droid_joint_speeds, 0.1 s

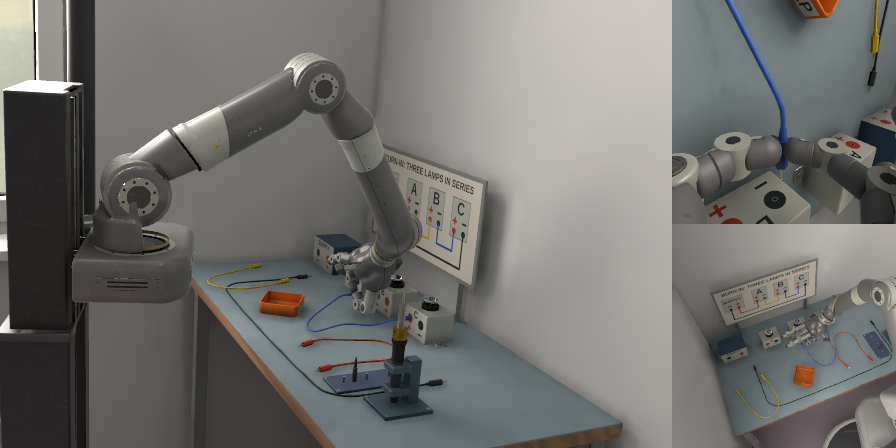R joints -11 52 8 97 39 54 -148, 545 346 846, -20 64 -74, -21 71 67, 1, tips 0 -14 158, 30 99 175, 0 10 161, -30 99 175. Torso joints 773. Camera 204 -1486 1487, 15 96 -24, 99 -14 7

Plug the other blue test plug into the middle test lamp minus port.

[0.01, 0.13, 0.00, -0.21, -0.05, 0.07, 0.02, 1.00, 0.000, 0.000, 0.000, 0.000, 0.000, 0.000, 0.000, 0.000, 0.000, 0.000, 0.000, 0.000, 0.000]
